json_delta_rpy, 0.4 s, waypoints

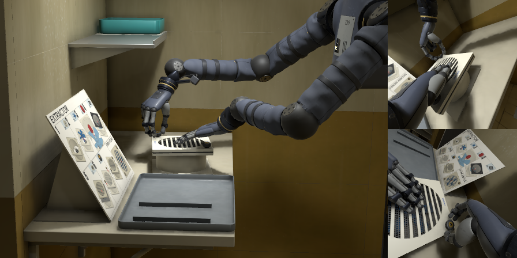R 632 -285 103, 0 -1 -100, 71 70 -1, 34, tips 15 23 124, 24 72 125, 6 71 125, -10 40 66, -21 39 59. L 481 -162 51, 8 -19 -98, -77 62 -19, 30, tips 55 -104 75, 27 -144 97, 4 -154 102, -18 -145 97, -40 -122 85. Camera 710 1782 563, -9 -97 -21, -100 9 1

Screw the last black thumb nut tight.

{"right": {"position": {"x": 3.0, "y": 0.7, "z": -4.7}, "rotation": {"roll": 0.9, "pitch": -0.1, "yaw": 34.2}, "thumb": {"thumb_x": 0.2, "thumb_y": 0.3, "thumb_z": 0.0}, "index": {"index_x": 0.9, "index_y": 0.3, "index_z": 0.1}, "middle": {"middle_x": 0.0, "middle_y": 0.1, "middle_z": 0.0}, "ring": {"ring_x": 0.0, "ring_y": 0.0, "ring_z": -0.8}, "little": {"little_x": 0.2, "little_y": 0.0, "little_z": 0.1}}, "left": {"position": {"x": -1.4, "y": 3.0, "z": -9.0}, "rotation": {"roll": 1.1, "pitch": 2.4, "yaw": 0.2}, "grip": 0.30, "thumb": {"thumb_x": 0.0, "thumb_y": 0.5, "thumb_z": 0.7}, "index": {"index_x": 0.0, "index_y": -0.3, "index_z": -0.4}, "middle": {"middle_x": 0.1, "middle_y": 0.8, "middle_z": 2.1}, "ring": {"ring_x": -0.7, "ring_y": 11.8, "ring_z": 10.9}, "little": {"little_x": 0.1, "little_y": 0.7, "little_z": 0.4}}}
